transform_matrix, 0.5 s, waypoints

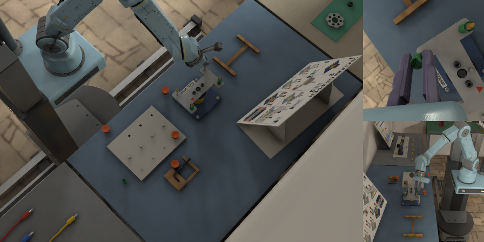R 392 -463 970, 50 -20 -84, -38 -92 -1, 14. Base. Camera -268 -945 2387, 28 25 -93, 70 -72 2
matrix: 0.773 -0.385 0.505 0.392 -0.329 -0.923 -0.200 -0.463 0.543 -0.012 -0.840 0.970; gripper: 0.014
base: 0.000 0.000 0.000

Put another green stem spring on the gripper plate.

matrix: 0.773 -0.385 0.505 0.393 -0.329 -0.923 -0.200 -0.463 0.543 -0.011 -0.840 0.952; gripper: 0.000
